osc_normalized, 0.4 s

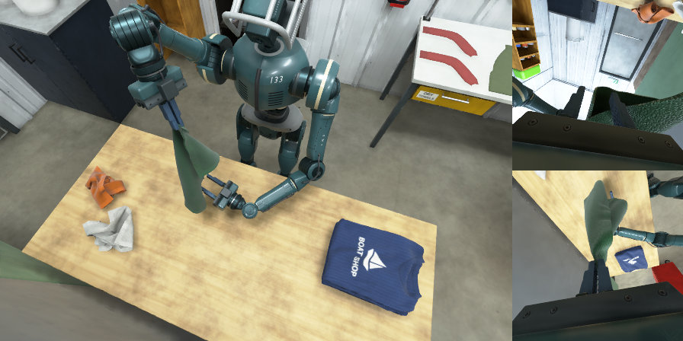R 482 -79 1446, 23 26 -94, -95 29 -15, 4. L 457 -106 1033, -16 -96 21, 99 -17 0, 45. Base. Camera 772 259 1936, -43 -19 -88, -36 93 -3

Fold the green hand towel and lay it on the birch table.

[0.000, 0.000, 0.000, 0.000, 0.000, 0.000, 1.00, 0.000, 0.000, 0.000, 0.000, 0.000, 0.000, 0.17, 0.000, 0.000, 0.000]
